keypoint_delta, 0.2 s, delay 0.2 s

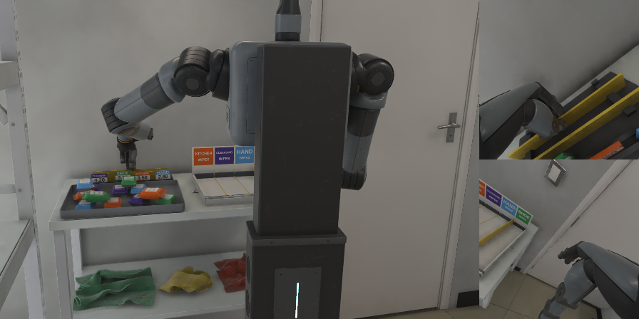R 391 259 1530, 0 100 0, -10 0 99, 96, tips 17 -13 122, 29 106 123, 6 107 125, -18 107 121. L -417 468 1698, 0 100 -1, 25 -1 -97, 0, tips 17 -39 123, 24 -54 124, 6 -54 124, -13 -40 65. Base. Camera 511, 0 24 97, 100 -2 0

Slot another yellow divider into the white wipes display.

R500500500 L503473497500500499501500499t503479491i499512495m500512494r500500497 B500500500
